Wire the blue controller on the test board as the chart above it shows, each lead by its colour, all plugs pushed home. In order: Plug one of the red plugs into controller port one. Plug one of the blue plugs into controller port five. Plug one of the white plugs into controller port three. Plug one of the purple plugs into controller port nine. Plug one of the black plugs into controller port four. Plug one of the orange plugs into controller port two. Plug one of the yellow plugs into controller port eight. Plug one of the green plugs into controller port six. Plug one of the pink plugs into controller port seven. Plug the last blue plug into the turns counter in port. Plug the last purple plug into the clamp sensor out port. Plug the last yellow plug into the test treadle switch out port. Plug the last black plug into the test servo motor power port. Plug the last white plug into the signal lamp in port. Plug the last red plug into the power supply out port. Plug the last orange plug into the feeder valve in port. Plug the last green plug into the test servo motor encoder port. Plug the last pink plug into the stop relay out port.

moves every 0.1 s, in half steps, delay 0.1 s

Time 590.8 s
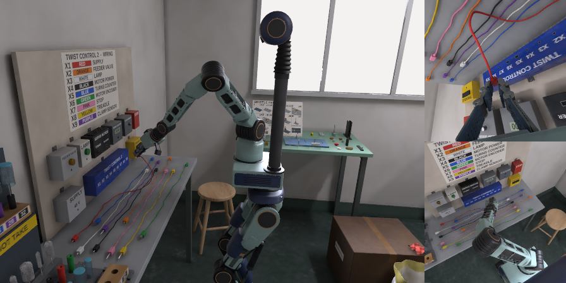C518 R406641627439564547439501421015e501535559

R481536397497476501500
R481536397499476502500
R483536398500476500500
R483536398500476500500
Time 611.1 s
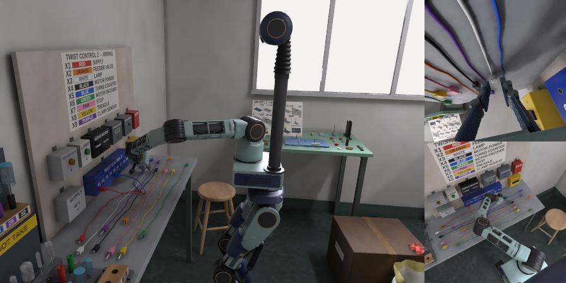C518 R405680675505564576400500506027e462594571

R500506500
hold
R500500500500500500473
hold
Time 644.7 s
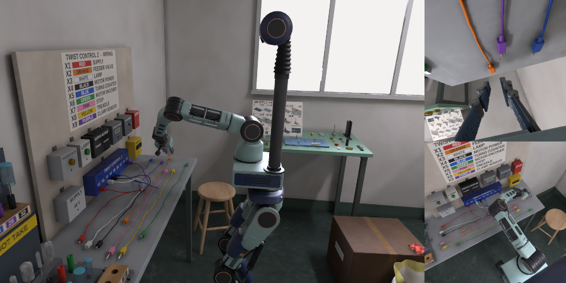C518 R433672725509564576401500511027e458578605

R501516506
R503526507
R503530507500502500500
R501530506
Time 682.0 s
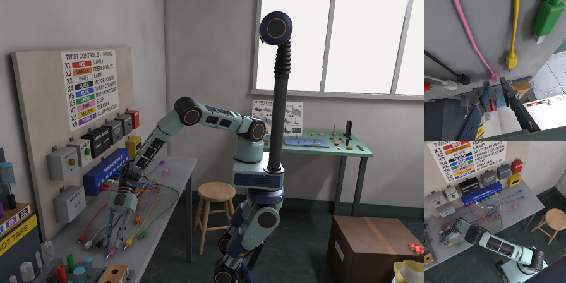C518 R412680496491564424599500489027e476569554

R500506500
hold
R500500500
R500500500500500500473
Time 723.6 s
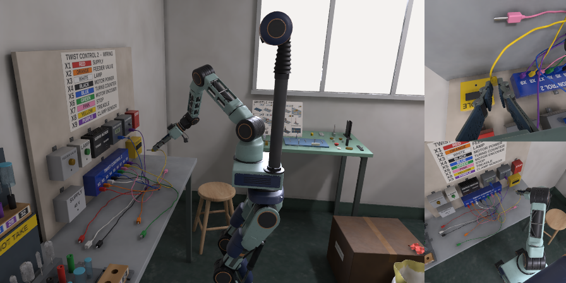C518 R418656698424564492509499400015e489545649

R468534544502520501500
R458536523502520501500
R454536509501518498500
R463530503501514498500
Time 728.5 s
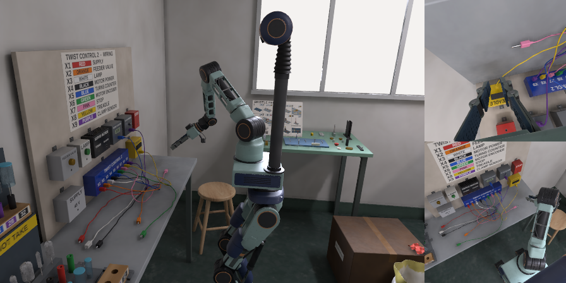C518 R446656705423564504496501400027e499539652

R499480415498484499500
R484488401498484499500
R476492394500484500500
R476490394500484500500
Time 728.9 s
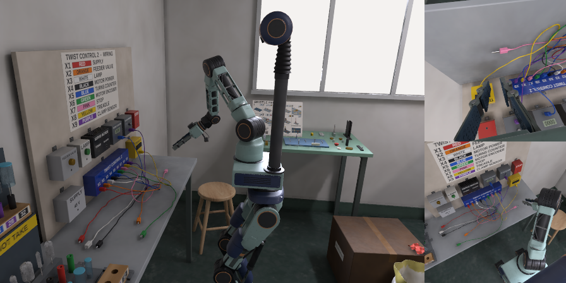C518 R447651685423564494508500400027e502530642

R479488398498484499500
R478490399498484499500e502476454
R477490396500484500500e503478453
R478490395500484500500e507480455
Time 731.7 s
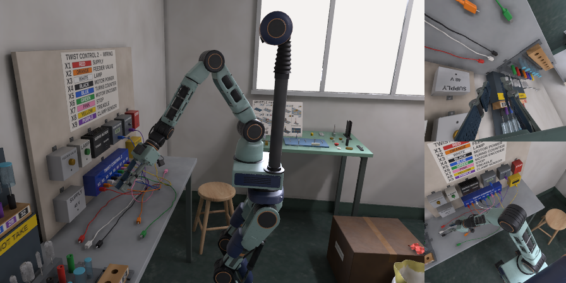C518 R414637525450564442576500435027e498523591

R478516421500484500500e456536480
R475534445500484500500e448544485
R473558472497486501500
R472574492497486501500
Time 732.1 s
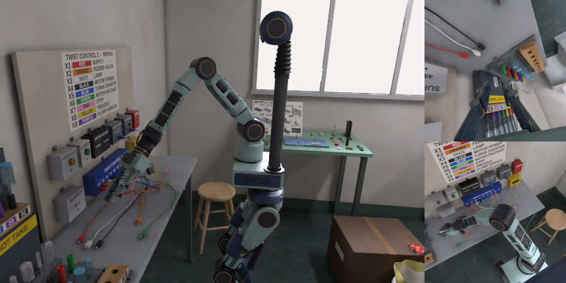C518 R409641508457565437583500444027e488531586

R472584504500486500500
R472582507500486500500
R474582508499486502500
R477574507499488502500
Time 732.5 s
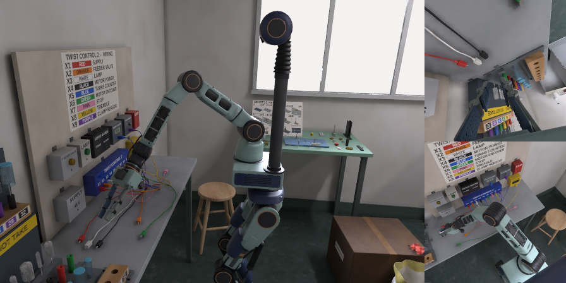C518 R403659506465564432589500454027e475546586

R483556504500490500500
R487534502500494500500
R494514501
R499504502
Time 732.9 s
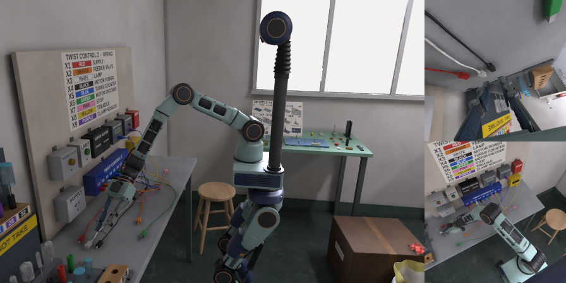C518 R400671507470564429592500461027e467558586

hold
hold
R498508496
R495516492
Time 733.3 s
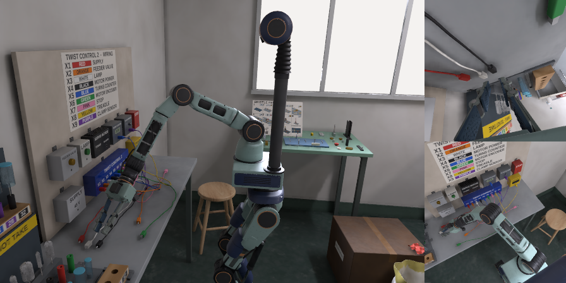C518 R399672507470564429592500461027e467558586

R492526490
R492530490
R496530495
R498526499
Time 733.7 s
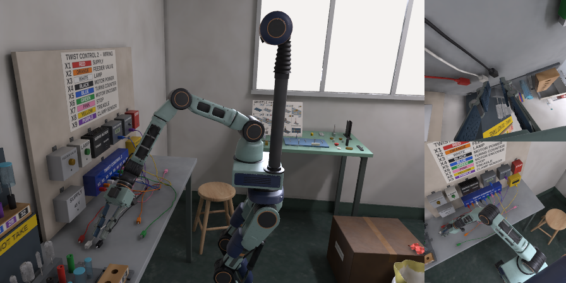C518 R398677505470564429592500461027e465563584

R500520500
R500514500
hold
hold
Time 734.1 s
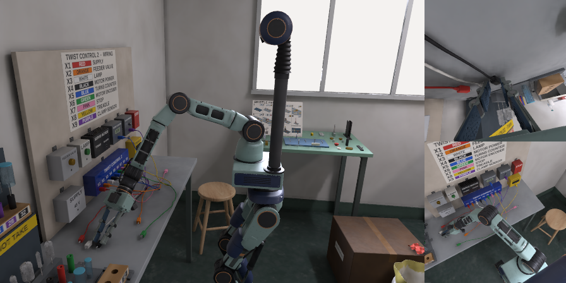C518 R398682505470564429592500461027e464567584

R500500500500500500473
hold
hold
hold
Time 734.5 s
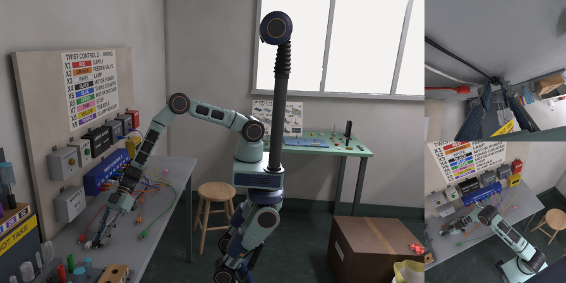C518 R398682505470564429592500461019e464567584

hold
hold
hold
hold
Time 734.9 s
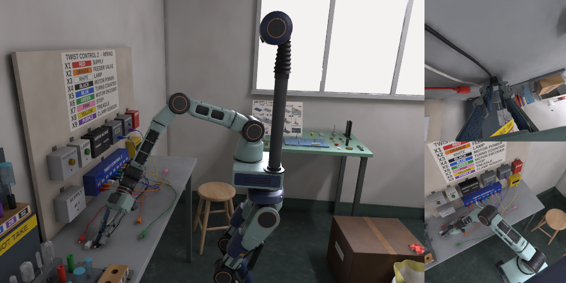C518 R398682505470564429592500461015e464567584

R500486500500502500500
R502470501500506500500
R504446505500510500500
R504424509500516500500
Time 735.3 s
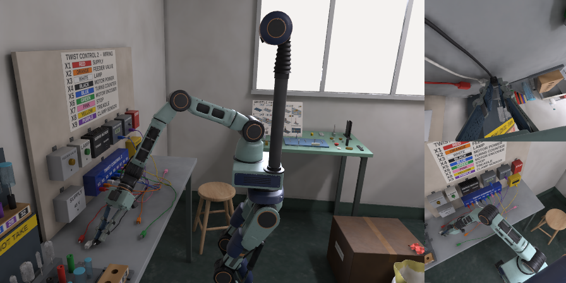C518 R398675506466564430590500456015e466561585

R510412522500522500500
R517408534501526498500e564406495
R520408543501528498500
R521408546500530500500
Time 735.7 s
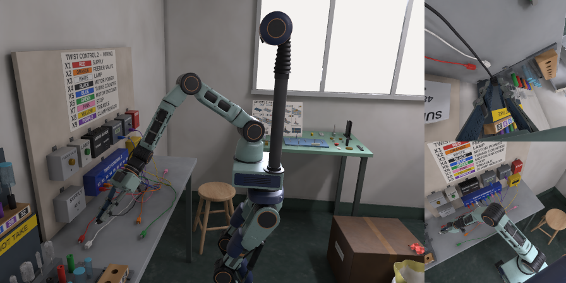C518 R400658511456564437582500443015e475546585

R521406550500532500500
R522410549501530498500
R521410553501532498500
R518418558500532500500
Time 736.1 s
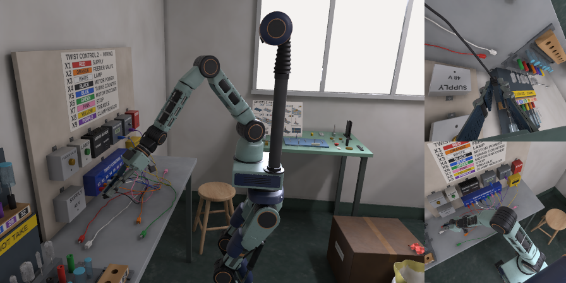C518 R406635524441564451564499423015e499524585

R511438573500532500500
R505462588502532501500
R499476600500532500500
R496486606500532500500
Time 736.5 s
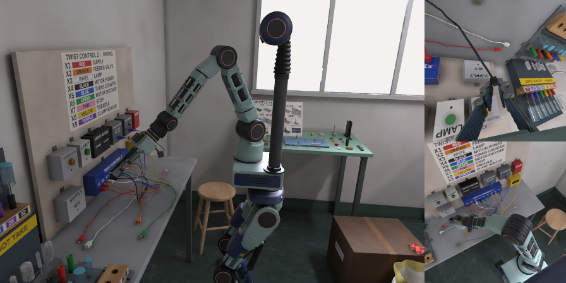C518 R408625540432564464546500411015e511518586

R495492607501532498500
R495492610503532499500
R495492610502532501500
R493492606500532500500
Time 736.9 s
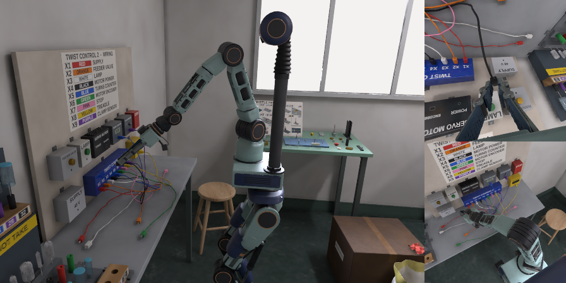C518 R407623567425564484520500402015e520514587

R486494595500530500500
R473496578502526501500
R454500552503522499500
R440502529501520498500
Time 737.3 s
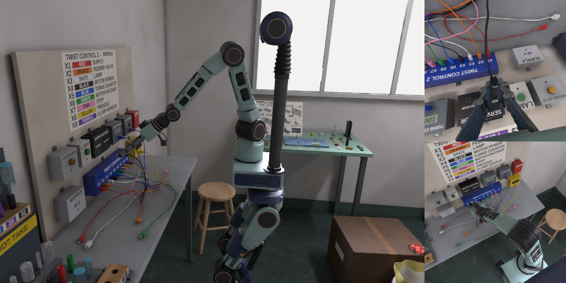C518 R402622583423564498502500400015e520515586

R434504516500518500500
R438504509501514503500
R452502506501510503500
R468502502500506500500
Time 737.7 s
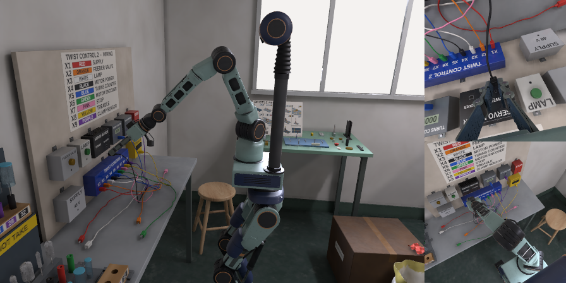C518 R389622586424564507490500400015e511520577

R486500500
hold
hold
hold
R494496506500502500500
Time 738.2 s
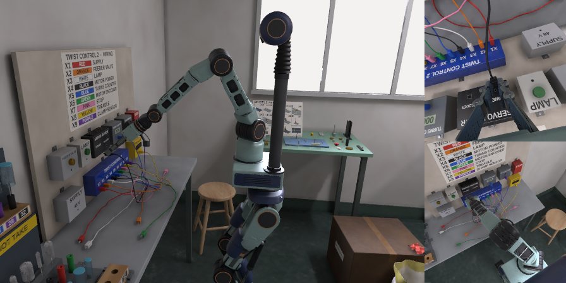C518 R386623587424564509489500401015e508523575

R486492510
R481490512
R478490512
R480494509
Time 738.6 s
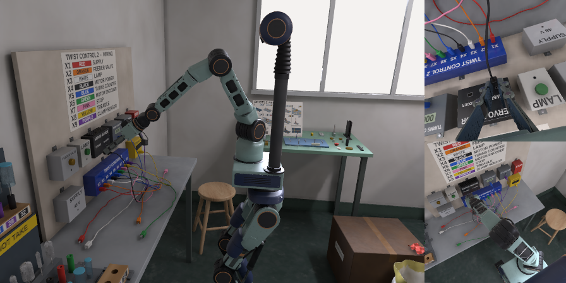C518 R383621588424564509488500401015e507523576

R482498503
R478500501
R472500504
R469502504
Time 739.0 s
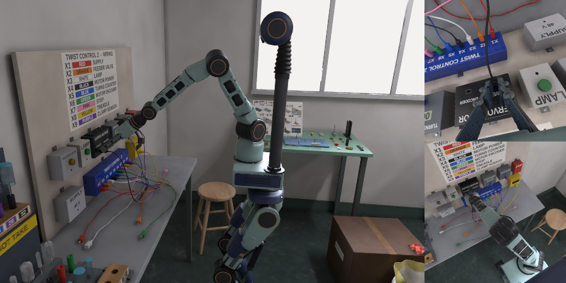C518 R380620590424564509488500401015e504524577

R466502505
hold
hold
R489502503
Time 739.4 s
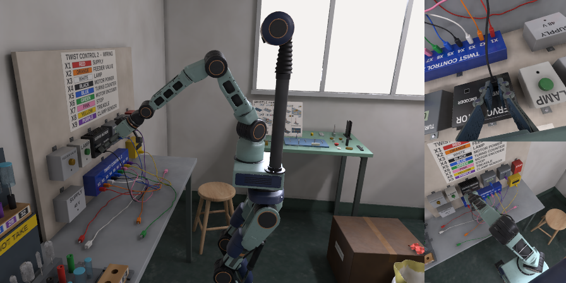C518 R378620590425566509488500401015e502525578

R502502501
R504500500
R502500501500500500500
R502500501
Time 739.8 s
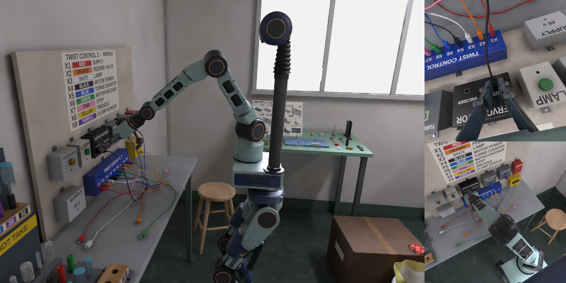C518 R378620590424564509488500401015e503524577

hold
R502500501500500500512
hold
hold
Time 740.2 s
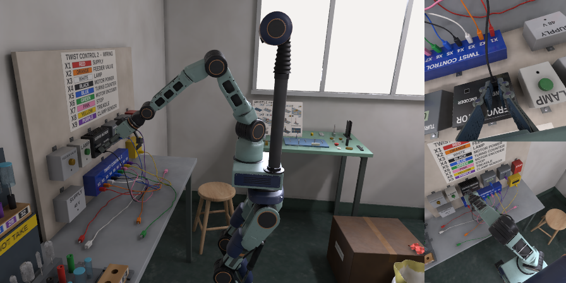C518 R378620590424564509488500401016e503524578

hold
hold
hold
R511492497
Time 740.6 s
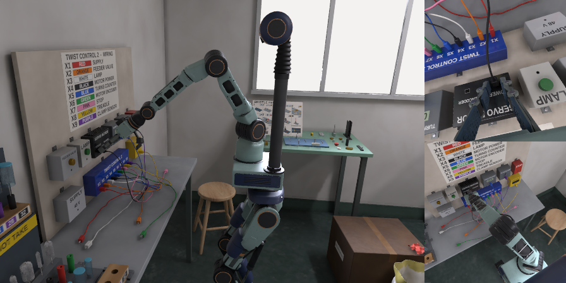C518 R379620590424564509488500401027e503524578

R524480496
R545464495500496500500
R560458490500490500500
R566462477500482500500
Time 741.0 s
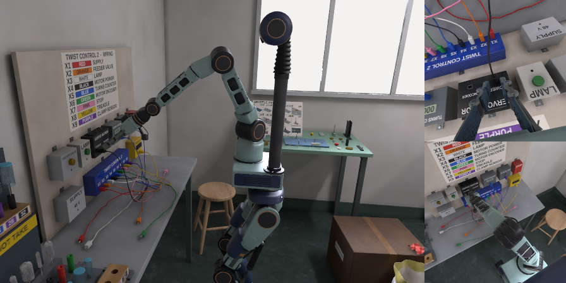C518 R386615589424564507490500400027e510520579

R562472461501474498500
R545492434501468498500
R527508411500464500500
R513516395500464500500
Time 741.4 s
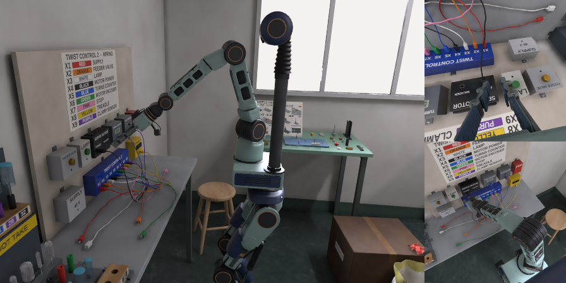C518 R398611578424564492511500401027e521513590

R510518393500464500500
R511520387500462500500
R510522389500462500500
R509522390498464499500
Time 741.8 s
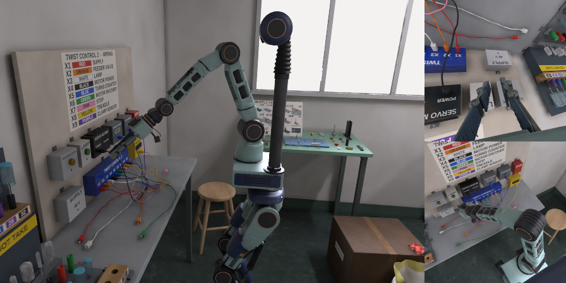C518 R400615554429564472537501407027e515514597

R510526389498464499500
R510528393497464501500
R510530393497462501500
R508536397500462500500
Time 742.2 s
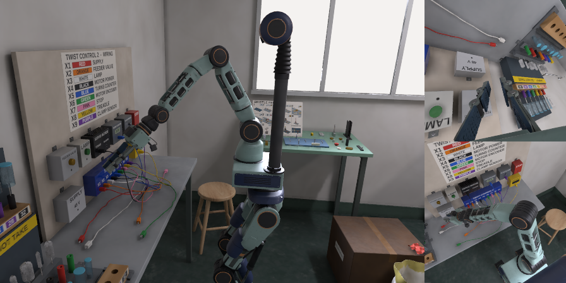C518 R402620530439564454561500421027e504519601

R507544401500464500500
R506550410497466501500
R500556425497470501500
R489566453498478499500
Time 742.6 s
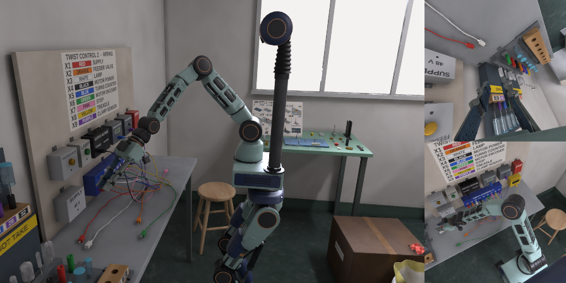C518 R404630509453564439579500439027e486531605

R481578477500484500500
R473584495500490500500
R470586503498492499500
R469588504498492499500
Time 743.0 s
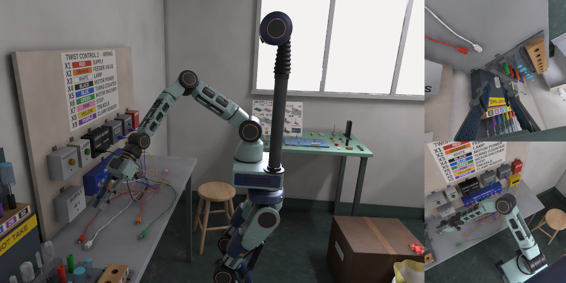C518 R398649504461564434586500449027e468553609

R471588505499494502500
R472582504499494502500
R475576503500494500500
R478558505500496500500e478580520
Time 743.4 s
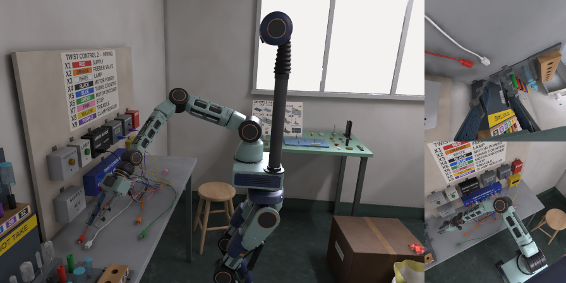C518 R392665505464564432588500453027e461569612

R487536502500496500500e487556513
R494518501e495524504
Re498506499
hold
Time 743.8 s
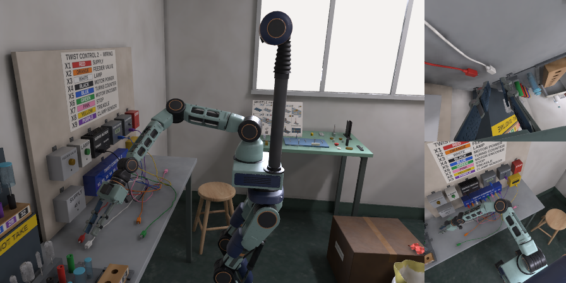C518 R390672506466564431589500455027e458582615

hold
R496506500500500500504
R492514497
R491524495
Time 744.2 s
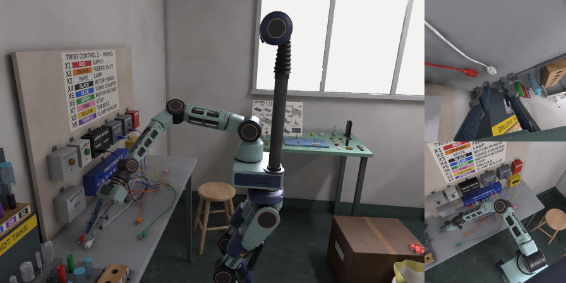C518 R389673505466564431589500455031e457584615

R490530494
R492530497
R497526501
R501518498
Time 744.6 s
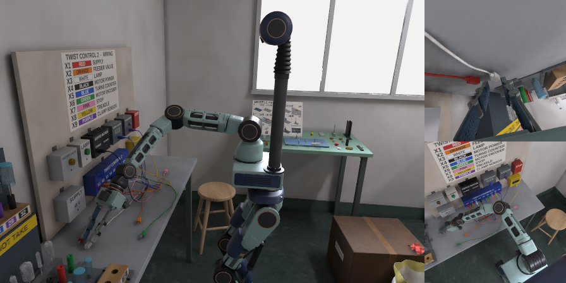C518 R388679505466564431589499455031e456589614

R500512500
R500506500
hold
hold
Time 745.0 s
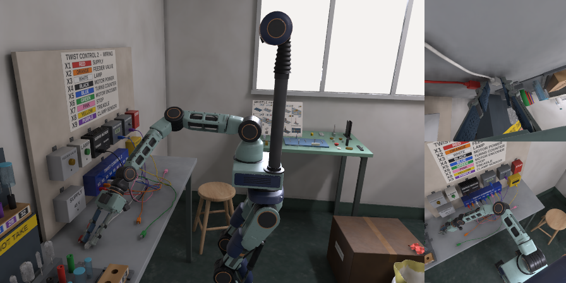C518 R388681505466564431589499455031e456591614

R500500500499500502469
hold
hold
hold
hold
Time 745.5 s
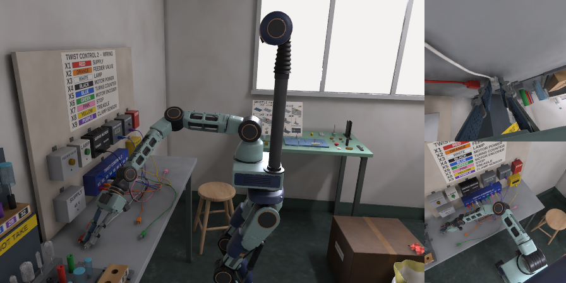C518 R388681505465563431589500455015e456591614

hold
hold
hold
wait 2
R500490500501502498500
